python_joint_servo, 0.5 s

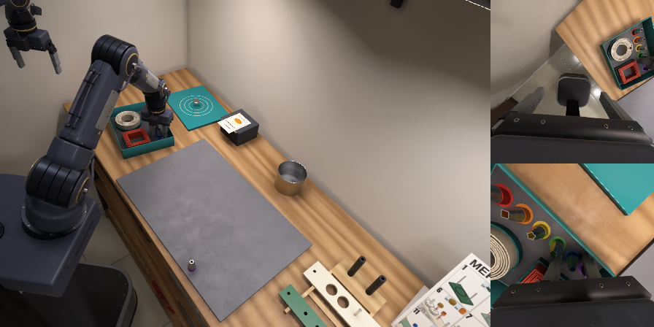R joints 1 49 -16 85 -11 43 2, 534 -296 878, 0 -1 -100, -9 -100 1, 38. L joints -29 30 0 79 -18 81 33, 472 57 1154, 0 0 -100, 0 -100 0, 110. Torso joints 574. Base. Camera -399 -638 1791, 68 -1 -73, 11 -99 12
right.servo_j([0.015, 0.864, -0.285, 1.480, -0.195, 0.753, 0.033])
right.gripper.move(0.038)
left.servo_j([-0.499, 0.532, -0.003, 1.374, -0.309, 1.415, 0.572])
left.gripper.move(0.110)
torso.move(0.574)
base.move(0.000, 0.000, 0.000)

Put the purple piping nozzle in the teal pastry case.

right.servo_j([-0.021, 0.764, -0.290, 1.487, -0.200, 0.851, 0.032])
